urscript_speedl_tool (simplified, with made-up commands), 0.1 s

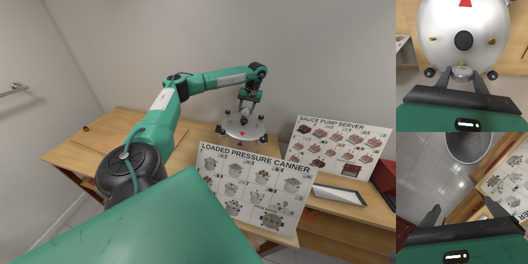R 368 305 -25, 0 100 0, -54 0 84, 110. L 265 401 634, 0 100 1, -91 0 41, 52. Base. Head 57 41. Camera 1451, 0 66 75, 100 0 0

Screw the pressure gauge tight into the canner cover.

right: speedl(in_tool([0.000, 0.000, 0.000, 0.00, 0.00, 0.00]), a=5)
right: rq_move(0)
left: speedl(in_tool([0.000, 0.000, 0.000, 0.00, 0.00, 0.00]), a=5)
left: rq_move(102)
set_base([0.000, 0.000, 0.00])
set_head([0.00, 0.00])
